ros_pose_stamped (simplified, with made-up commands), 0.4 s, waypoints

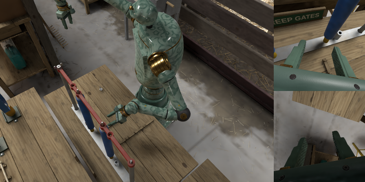R 554 -274 545, -1 0 -100, 58 82 0, 52. L 408 331 226, 78 -7 -62, -10 -100 0, 54. Base. Camera 400 1009 1443, -15 -57 -81, -97 24 1
right_pose: {position: {x: 0.5541, y: -0.2744, z: 0.5454}, orientation: {x: -0.304, y: -0.953, z: 0.001, w: 0.005}}
right_gripper: {position: 0.0521}
left_pose: {position: {x: 0.4078, y: 0.3315, z: 0.2262}, orientation: {x: 0.899, y: -0.044, z: 0.436, w: 0.019}}
left_gripper: {position: 0.0539}
base: {forward: 0.0000, left: 0.0000, turn_left: 0.000}

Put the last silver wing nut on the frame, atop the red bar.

right_pose: {position: {x: 0.5534, y: -0.2725, z: 0.5462}, orientation: {x: -0.304, y: -0.953, z: 0.002, w: 0.004}}
left_pose: {position: {x: 0.4072, y: 0.3326, z: 0.2260}, orientation: {x: 0.898, y: -0.044, z: 0.437, w: 0.020}}
base: {forward: 0.0030, left: -0.0161, turn_left: -0.105}
